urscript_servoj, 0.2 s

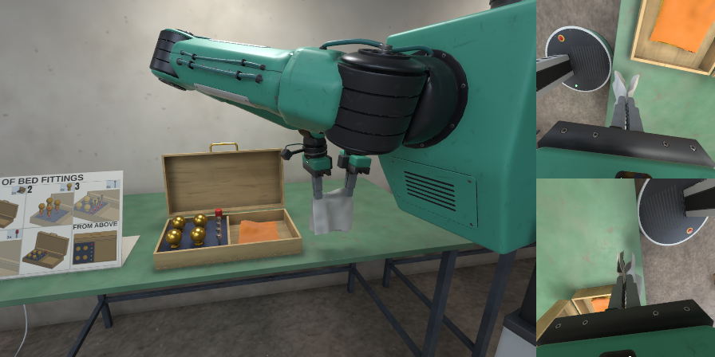R joints 97 21 -109 124 83 -68 26, 406 -8 200, 4 10 -99, -97 22 -1, 3. L joints 106 32 -119 126 89 -60 -12, 425 90 202, -1 -10 -99, 98 -22 1, 3. Torso joints 720. Base. Camera -212 520 494, 88 -37 -30, -39 -92 -2
servoj([1.6895, 0.3738, -1.8984, 2.1610, 1.4399, -1.1892, 0.4533]) # right
rq_move(247) # right
servoj([1.8419, 0.5618, -2.0799, 2.1995, 1.5605, -1.0438, -0.2154]) # left
rq_move(247) # left
set_torso([0.720])
set_base([0.000, 0.000, 0.0000])

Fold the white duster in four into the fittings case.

servoj([1.6796, 0.3179, -1.8858, 2.1538, 1.4334, -1.1962, 0.5042]) # right
rq_move(255) # right
servoj([1.8505, 0.6164, -2.0987, 2.2480, 1.5386, -1.0481, -0.2199]) # left
rq_move(255) # left
